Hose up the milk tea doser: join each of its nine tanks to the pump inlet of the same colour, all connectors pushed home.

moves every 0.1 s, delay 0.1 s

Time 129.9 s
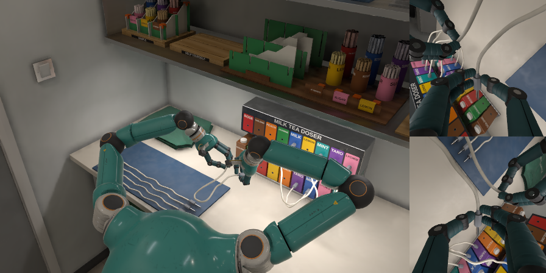C534 R536716508483586549482449584008t500487644i512511645m488513646e608676439 L524719525565574484427567515008t500513644i512489645m488486647e416703537

Rt500512495i500492497m500488495
R500500500t500509496i500494498m500490496 L500500500
hold
B500500499
R500500500501500500500 B502500489
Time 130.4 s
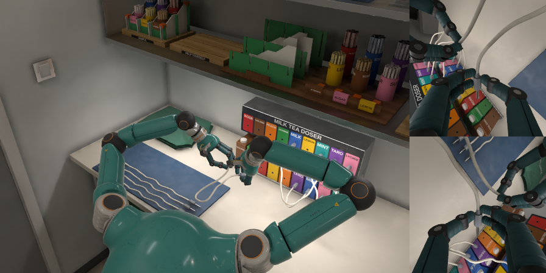C534 R537716508483586549481449584009t500487644i512511645m488513646e609676438 L526719524566573483428568515008t500513644i512489645m488486647e417703537

B505500472
B508500456
B510499446
B511499444
B510500450
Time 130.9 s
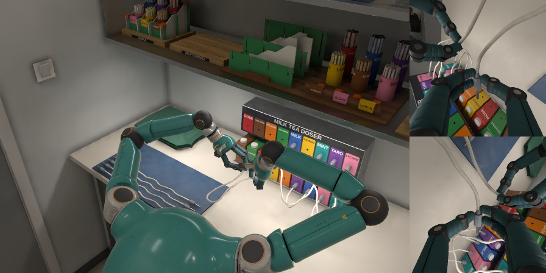C534 R551716502490585551493448585009t500487644i512511645m488513646e612676425 L542719520562573473431568525008t500513644i512489645m488486647e433703546

B507500465
B503500483
hold
hold
hold
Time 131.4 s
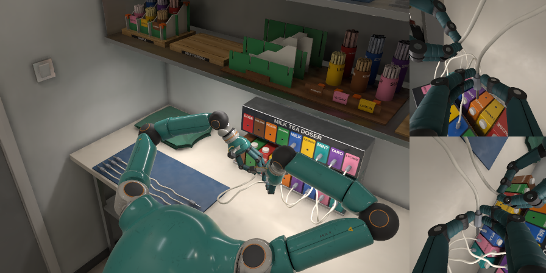C534 R559716497495585552501448585009t500487644i512511645m488513646e613676412 L552719516560574468433568531008t500513644i512489645m488486647e449703553

hold
hold
hold
R505497495502497500500 L500508500
R511495490504494499500 L500518500
R518492484505491499500t500511496 L501528500
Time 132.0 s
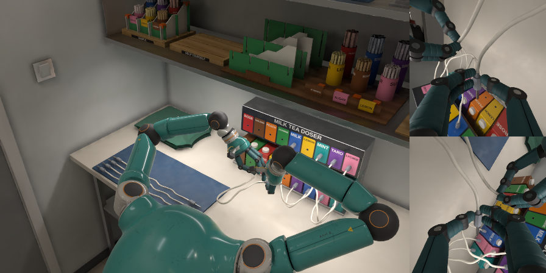C534 R560715496494585553499447585009t500487644i512511645m488513646e613677411 L552720516560573468433568531008t500513644i512489645m488486647e449704553

R522490481506488498500t500512495i500492497m500488496 L502534501
R527489484508486498500t500514494i500491496m500487495 L505538506501502498500
R532489492508485498500t500515493i500490496m500486494 L509539511501504497500
R537491506508486498500 L515536518500507496500e503524500
R540494520508487499500 L520532523501509495500
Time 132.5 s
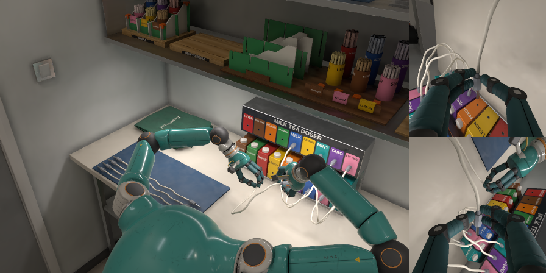C534 R573710489483578561479437575008t500487644i512511645m488513646e614686389 L554739518561572467436569533008t500513644i512489645m488486647e447715554

R540497531507489499500t500512495i500492497m500488496 L522528526501510494500
R537499536506491499500t500510496i500494498m500490496 L524524527501510493500
R531500534505493499500i500493498m500489496e505497524 L523520524501509494500
R526500529505494499500t500512495i500491497m500487495 L522516520501507495500
R521499524504496499500t500514494i500490496m500486495 L520509515501505497500
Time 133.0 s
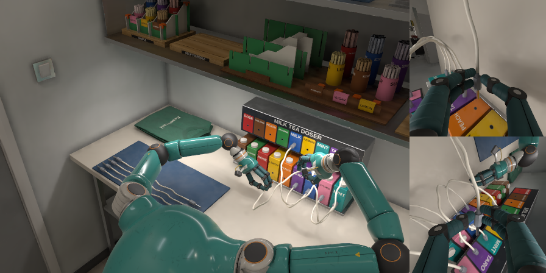C534 R593708505471570565465429561009t500487644i512512645m488513647e616687394 L566754531561566456451575544008t500513644i512489645m488487647e456728552

R518501519503497499500t500510496i500493497m500489496 L518505510
R513500514502498499500 L515501506500500499500
R508500510502499499500 L510500503
R504499506 L506499502
R502500503501499500500 L504500501
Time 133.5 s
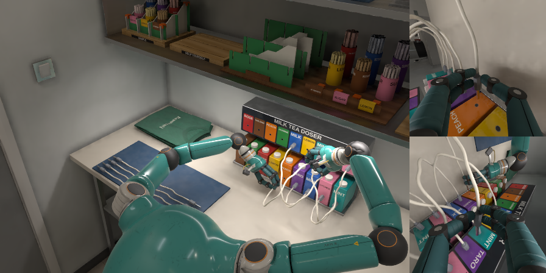C534 R602708515468567567460426555009t500487644i512511646m488513647e617688403 L575757537561564453456576547008t500513644i512489645m488487647e466730549

hold
R501500500
hold
hold
L502499503t500487494i500509496m500512495
L504499505501500499500t500479490i500515494m500519492
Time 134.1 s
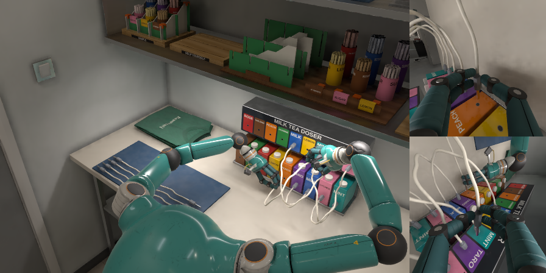C534 R602708515468566567460426554009t500487644i512511646m488513647e618688403 L576757537561564453456576547008t500513644i512489645m488487647e467730549

L505499505t500478488i500516493m500520491
L505500505t500478488i500516493
L504500505t500478488i500517492m500520491
L504500505
L503499504
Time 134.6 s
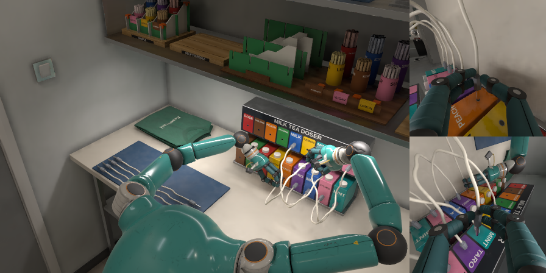C534 R602708515468566567460426554009t500487644i512511646m488513647e618688403 L578756540562564454456576547007t500512644i512489645m488487646e470730548

L503499503
hold
hold
hold
L504500505t500473484i500521490m500524488
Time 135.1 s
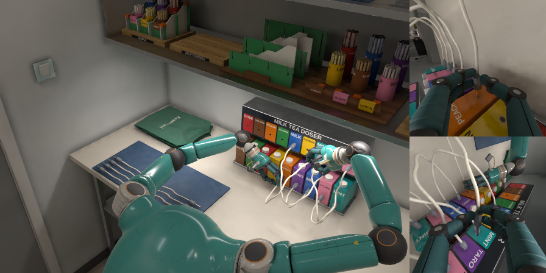C534 R602708515468566567460426554009t500487644i512511646m488513647e618688403 L579756541561564454456576547007t500512644i512489645m488487646e472729548

L508500510t500472483i500522489m500526487
L508500512501498500500
L508501516502497499500t500468479i500525487m500529485
L509501515501498499500t500465475i500528484m500532482
L511500518t500462471i500531481m500535479
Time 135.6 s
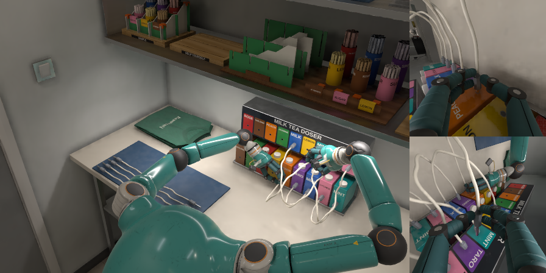C534 R602708515468566568460426554009t500487644i512511646m488513647e618688403 L581757544561564454456576548006t500512644i512490645m488487646e476729546

L510502514t500467476i500529483m500533481
L510503512t500472480i500526485m500529483
L505503502500499500500t500475483i500523487m500527485
L502503497
L501503496500500500500t500477485i500522488m500525487e497499502
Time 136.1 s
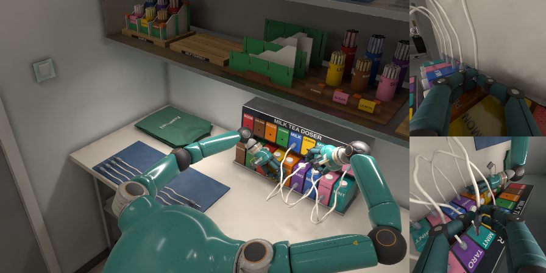C534 R602708515468566568460426554009t500487644i512511646m488513647e618688404 L583756547562564454456576548000t500506641i512492645m488490646e478728545

Lt500480488i500519490m500522489
Lt500483491i500516492m500519491
L502503496t500486494i500513494m500516493
Lt500488495i500511495m500514494
L501502497t500494497i500506497m500509496
L500501499t500504501i500497500m500500499
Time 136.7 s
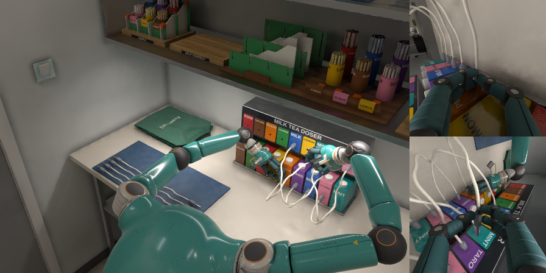C534 R602708515468566567460426554009t500487644i512511646m488513647e618688404 L583755547562564455456576547000t500506642i512492645m488490646e477727546

Lt500512503i500491502m500493501
L500501499500500500500t500513503i500489502m500491501
L500501499t500512504m500491502
L499500500t500505502i500496501m500496501
L493497498t500501500m500499500
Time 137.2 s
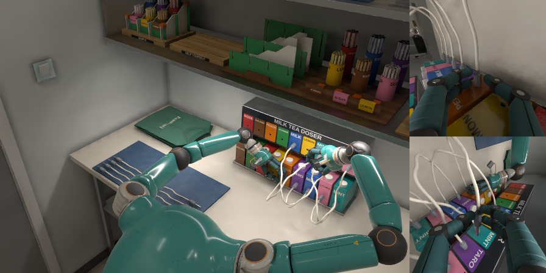C534 R602708515468566567460426554009t500487644i512511646m488513647e618688403 L583755546562564454456576548021t500520646i512483646m488482647e477727546

L486492496t500499499
L480488490
L477485483t500499500
L480485480
L485488481
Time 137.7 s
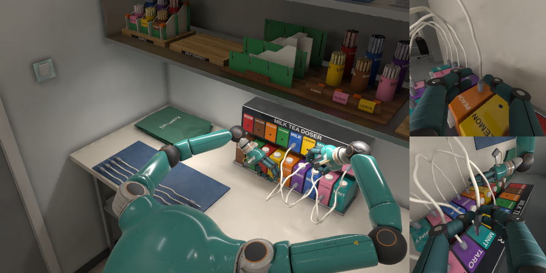C534 R602708515468566568460426554009t500487644i512511646m488513647e618688403 L573750541562564455456576548020t500519645i512482647m488482646e467727550

L490491485
L493494490e492495503
L496497494
hold
hold
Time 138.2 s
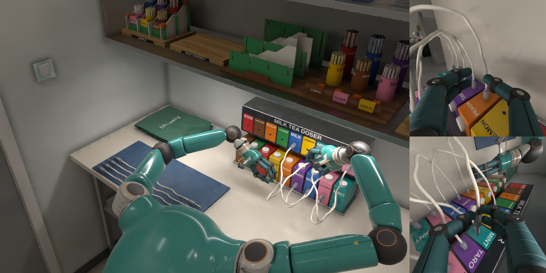C534 R602708515468566567460426554009t500487644i512511646m488513647e618688403 L569746535562564455456576547020t500519645i512482647m488482646e460725552

hold
B499500504
B498500516
B497500532
B495500547
L500500501 B494499558
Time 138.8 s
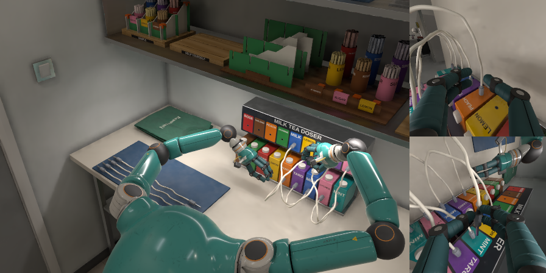C534 R597708520464566566457426552009t500487644i512511646m488513647e618688410 L563746538564564458454576545020t500519645i512482647m488482646e453725550

B493499564
B493500566
B493500563
B494499555
B496499543
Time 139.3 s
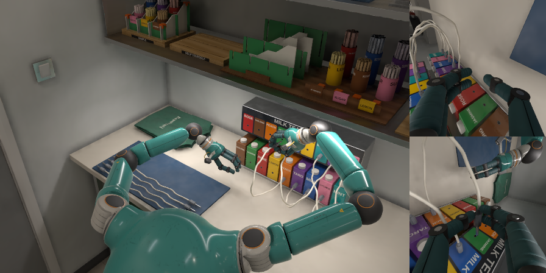C534 R569708542450566555446426540009t500487644i512511646m488513647e615688439 L532746552573564474445577533020t500519645i512482647m488482646e422725537

B497500527
B499500511
hold
hold
hold
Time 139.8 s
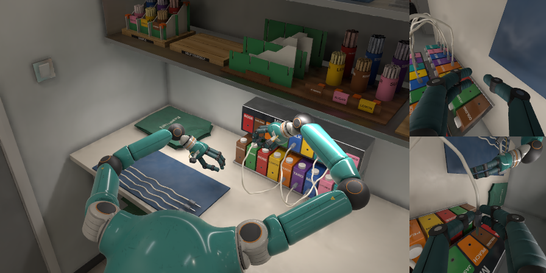C534 R557708549445566551443426535009t500487644i512511646m488513647e613688451 L519746555575564481442577528020t500519645i512482647m488482646e412725530

hold
hold
R502505506
R505511513
R507517520
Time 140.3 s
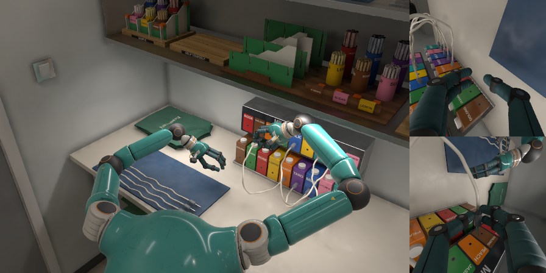C534 R558709550445566551443426535009t500487644i512511646m488513647e613688451 L519746555575564481442576528020t500519645i512482647m488482646e412725530

R508520524
R510517523
R510511520
R508505514
R507502508
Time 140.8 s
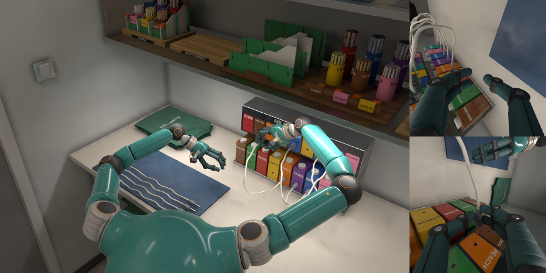C534 R562717561445566551443426535009t500487644i512511646m488513647e611692460 L519746555575564481442576528020t500519645i512482647m488482646e412725530

R505500504
R502500502
hold
hold
R503501503t500513494i500491496m500487495
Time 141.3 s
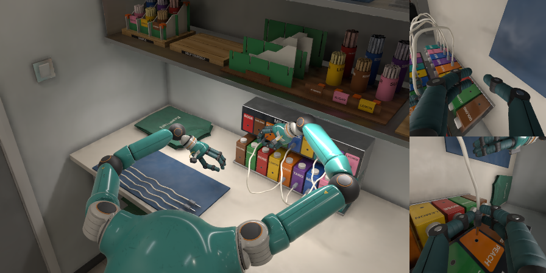C534 R564718564445566551443426535009t500487644i512511646m488513647e610693462 L519746555575564481442576528020t500519645i512482647m488482646e412725530

R505501506501501499500t500521489i500485493m500481491
R505501507t500523488i500484492m500480490
R505501506500501500500
R505501505500501500500
R504500505i500483492
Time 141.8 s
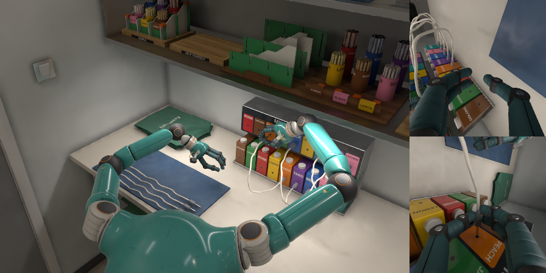C534 R567718566446566552443426535007t500488644i512511645m488513647e609693463 L519746555575564481442576528020t500519645i512482647m488482646e412725530

R503500504
R503501503
hold
R500500501t500523488i500482492m500478490
Rt500526485i500479490m500475488
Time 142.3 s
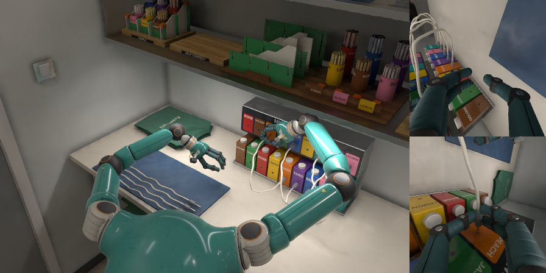C534 R568719568447566552443426535007t500488644i512511646m488514647e609694465 L519746555575564481442576528020t500519645i512482647m488482646e412725530

Rt500529482i500477488m500473486
Rt500525486i500480490m500476489
R503500504t500527484i500478489m500474487e498498502
R507500509t500527483i500477488e496499506
R511501511500501500500t500528483m500472486e496501507
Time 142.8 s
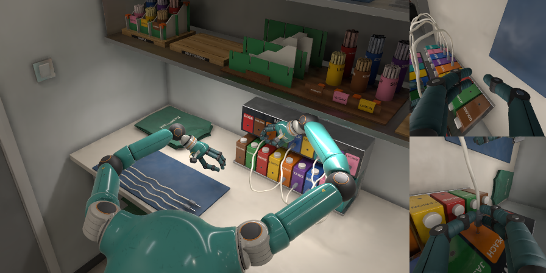C534 R569718569447567552443426535007t500489644i512511646m488514647e608693465 L519746555575564481442576528020t500519645i512482647m488482646e412725530

R515502511501502500500t500532478i500473485m500469483e497501506
R516502512t500535474i500470482m500466480
R518502516t500537472i500468480m500464478
R515502513t500536473
R513502509501503499500
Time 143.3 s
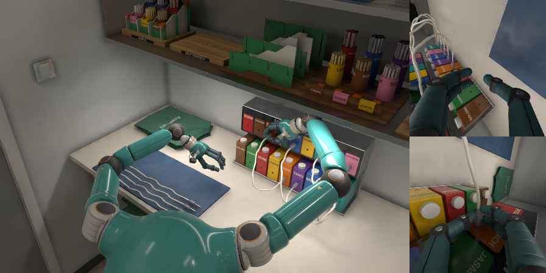C534 R572718573446566552443426535005t500491642i512512646m488514647e606694469 L519746554575564481442576528020t500519645i512482647m488482646e412725530

R504505506t500529479i500472484m500469482
R499504502499500500500t500527482i500475486m500471484
R497503501t500524485i500478488m500474486
R497504501499499500500t500521488i500481490m500477489
R497504501t500518491i500483492m500480491
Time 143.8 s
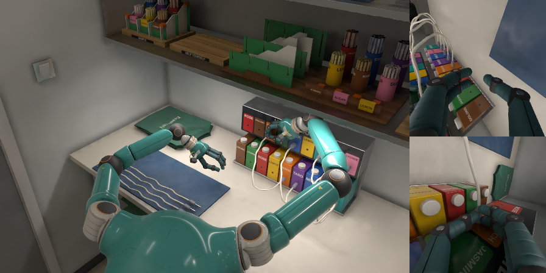C534 R573718573447566553443426535000t500494641i512509645m488511646e606693468 L520746555575564481442576528020t500519645i512482647m488482646e412726530

Rt500514493i500486494m500482493
Rt500512494i500488495m500484493
R497503500t500509496i500491496m500488495
R498501499500500500500t500499500i500500499m500497498
R499500499t500490503i500508501m500505500
Rt500487504i500510502m500508501
Rt500486504m500509502
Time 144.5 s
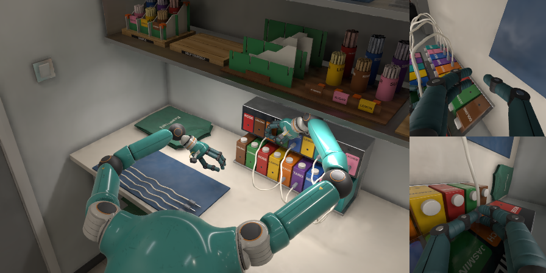C534 R573717573447566554443426535006t500489643i512511645m488512645e607693468 L519746555575564481442576528020t500519645i512482647m488482646e412726530

Rt500493502m500505501
R496499494t500498500 L495499501500499501500
R490497486t500501500 L489499504499496503500
R484490478 L481498506498494504500
R478483473t500501500 L474497508498492506500
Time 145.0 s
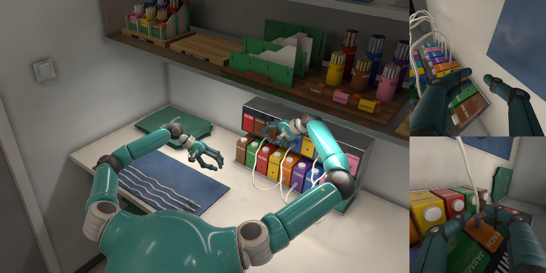C534 R570716569447566554443426535021t500480646i512518646m488518647e608693465 L516746556573566483439575525020t500519645i512482647m488482646e410725530

R472480470498501500500 L468496510498491507500
R467481469496504500500e502484483 L466496510498490507500
R463487468494508500500 L466497511498489508500
R459492468492511500500 L465497512497489508500e480484494
R459498469491513500500 L465496512497489508500e482484494
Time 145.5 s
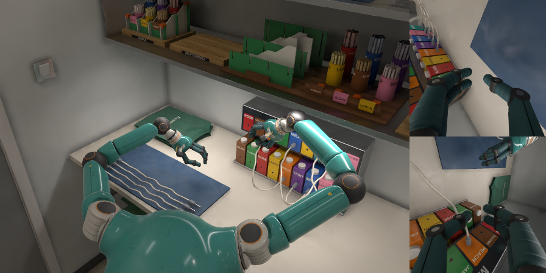C534 R553707552452569554447428545020t500481646i512518646m488518647e611686455 L498744562566575494426566509020t500519645i512482647m488482646e398719527

R459501470491514500500 L466496511497490508500e483486493
R461503473490515500500 L466496511498490508500
R465505478490516500500 L465497512498489508500
R468507482490516500500 L465497512497489508500
R471508485490516500500 L466496512497490508500
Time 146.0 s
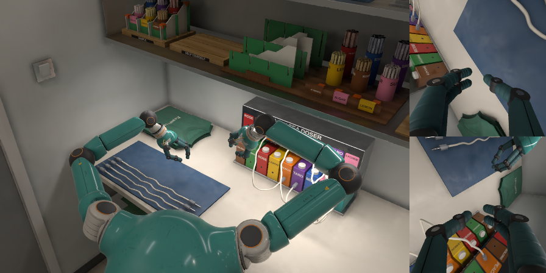C534 R532709537468579552462439569020t500481646i512518646m488518647e607679457 L478742568555584502417555490020t500519645i512482647m488482646e389711523

R473509487490516500500 L466496512498489508500
R475509490491516500500e477482519 L466496512498489508500
R477510492491515499500 L466496512497489508500e492488494
R478511492491515499500 L466496511497489508500
R478511494491516500500 L466496512498490508500
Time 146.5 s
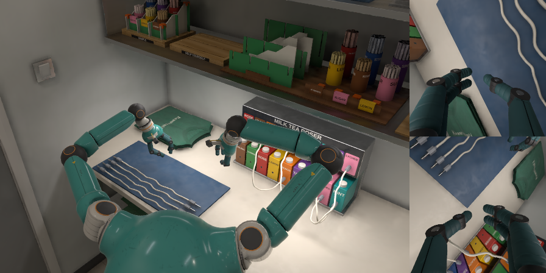C534 R519714530484588545485453587020t500481646i512518646m488518647e595669467 L459740575541591508414541469020t500519645i512482647m488482646e384706520

R479512495490516500500 L466497512498490508500
R480512496490515500500 L465497512497489508500
R481513497491515500500e476501523 L466497512497489508500
R482513498491515500500e476504523 L466497512498489508500
R483513499491515500500 L467497512498489508500
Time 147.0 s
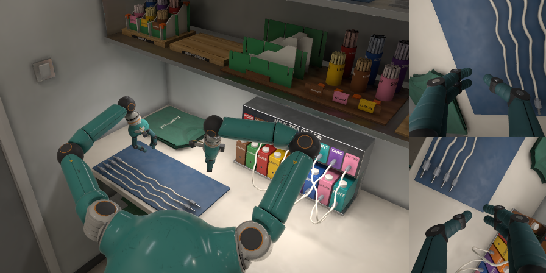C534 R508721527496595531512470595020t500481646i512518646m488518647e580666479 L439738582525596510417526450020t500519645i512482647m488482646e381702518

R482513499491515499500 L466496512498489508500
R482514498491515499500 L466497512498490508500
R483514498491516500500 L466498513497490508500
R483513499491516500500 L466498513497489508500e507493502
R483515499491515500500 L467503512498489508500e505494501
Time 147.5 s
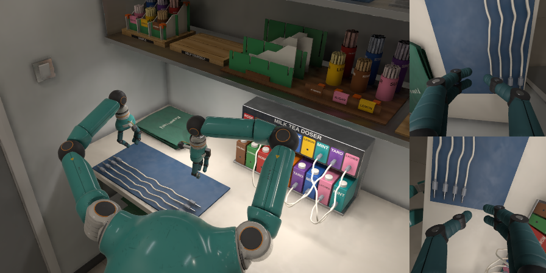C534 R498729526504599514540486591020t500481646i512518646m488518647e566666488 L420737588508599508426512433020t500519645i512482647m488482646e383700518

R482518498491515500500 L467508512498490508500
R484527499492513500500 L473518509498492507500
R487537500493511500500 L483527507499494505500
R492539500496508500500e490516512 L492531504
R497534500499503500500e495512508 L498526502
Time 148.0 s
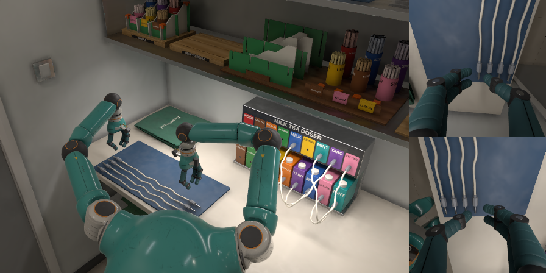C534 R490744525506600497561499579020t500481646i512518646m488518647e555673496 L406746593495600505437501423020t500519645i512482647m488482646e385701520

R500524499500500500500 L500517500
R501516499 L500512499
R500509500 L500507500
R500504500 L500504500
R500502500
